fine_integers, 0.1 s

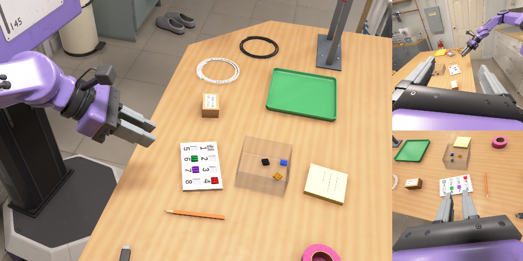R 505 -177 982, 70 35 -62, 45 -89 0, 22. L 448 243 1145, 20 -98 -7, -93 -17 -32, 94. Camera 767 -594 1482, -26 65 -71, 92 39 2
50453,-17741,98210,-25841,-6173,-12576,2188,44798,24323,114546,12644,-14249,15424,9400

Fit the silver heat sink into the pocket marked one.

done
